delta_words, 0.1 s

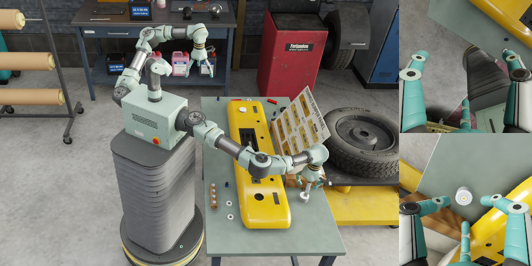R 544 1296 1113, 0 100 -1, -99 0 -15, 63, tips 0 -40 142, 35 20 142, -34 20 141. L 14 1029 1746, 0 100 0, 87 0 -49, 142, tips 0 82 147, 71 -41 147, -71 -41 147. Base. Camera 1382, 1 65 76, 100 -2 0

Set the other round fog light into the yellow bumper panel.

R down 31 tipaway 0 open 1t500500500i500500500m500500500 L left 1 B500500500
